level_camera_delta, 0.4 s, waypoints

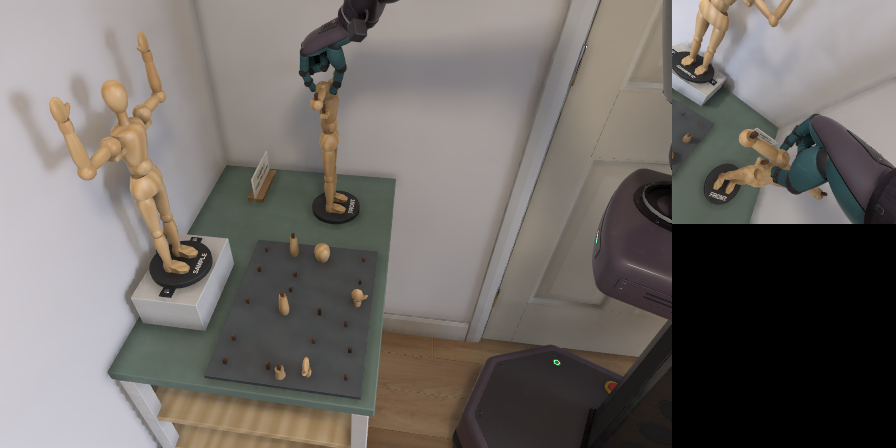R -29 394 833, 2 99 16, -97 -2 25, 13, tips 15 28 124, 15 67 125, 6 46 63, -10 42 56, -22 42 51. Camera 745, -1 67 74, 100 1 0

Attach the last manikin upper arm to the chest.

R500509500499500501487t501509498i501493498m500500500r500500501l501500500
